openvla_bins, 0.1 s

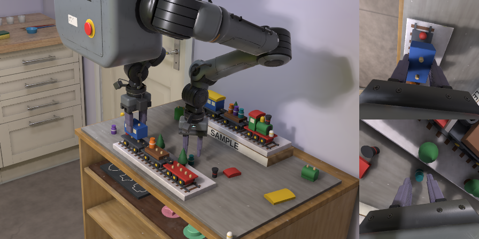R 43 110 1667, -3 90 43, -99 -8 9, 35. L -152 25 1689, -4 90 43, 78 -24 58, 44. Base. Camera 871, 4 -90 -43

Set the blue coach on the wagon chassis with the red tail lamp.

128 134 131 128 128 128 96 128 131 129 128 128 128 97 128 128 128
